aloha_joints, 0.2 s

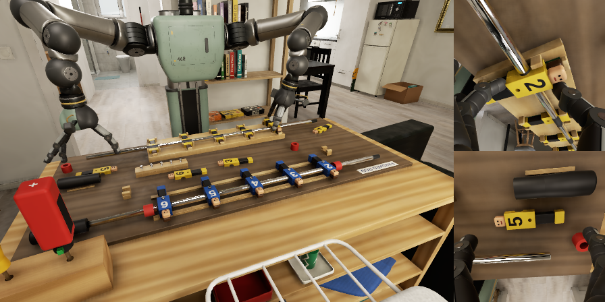R joints 124 58 -134 97 -73 15 -144, 520 -421 86, 1 0 -100, -1 -100 0, 126, tips 0 -73 145, 23 102 129, 0 72 147, -23 101 131. L joints 111 53 -119 112 -67 21 -62, 460 240 62, -13 -23 -96, 87 -50 0, 54, tips 0 37 145, 23 -85 141, 0 -35 146, -23 -85 142. Torso joints 671. Base. Camera 1250 -247 424, -83 29 -47, 34 94 -2
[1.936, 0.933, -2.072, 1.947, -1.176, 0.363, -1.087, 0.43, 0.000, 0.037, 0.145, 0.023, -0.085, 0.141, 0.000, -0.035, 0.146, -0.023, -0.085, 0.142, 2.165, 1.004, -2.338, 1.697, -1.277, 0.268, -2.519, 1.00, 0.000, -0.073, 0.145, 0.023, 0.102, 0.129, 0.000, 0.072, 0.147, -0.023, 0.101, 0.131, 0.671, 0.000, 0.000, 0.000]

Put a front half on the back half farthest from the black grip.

[1.934, 0.933, -2.073, 1.946, -1.175, 0.361, -1.088, 0.43, 0.000, 0.038, 0.145, 0.023, -0.085, 0.141, 0.000, -0.036, 0.146, -0.023, -0.084, 0.142, 2.164, 1.002, -2.338, 1.695, -1.277, 0.270, -2.527, 1.00, 0.000, -0.073, 0.145, 0.023, 0.103, 0.130, 0.000, 0.072, 0.147, -0.023, 0.103, 0.129, 0.671, 0.000, 0.000, 0.000]
